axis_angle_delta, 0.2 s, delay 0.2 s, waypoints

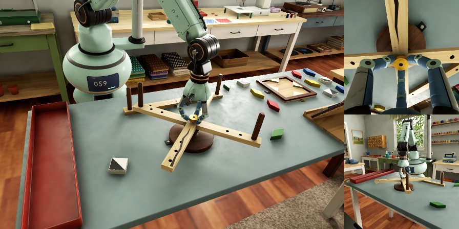R 509 244 877, 0 0 -100, -98 -19 0, 31, tips 0 -25 146, 20 11 145, -20 11 146. Base. Camera 1099 -121 1371, -74 35 -58, 39 92 6

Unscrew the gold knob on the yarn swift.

position: 0.0 0.0 0.1; rotation: 0.00 0.00 -1.00 38.0; gripper: 3.5; thumb: 0.0 -0.2 0.0; index: 0.0 0.0 0.0; middle: -0.2 0.1 0.0
base: 0.0 0.0 0.0
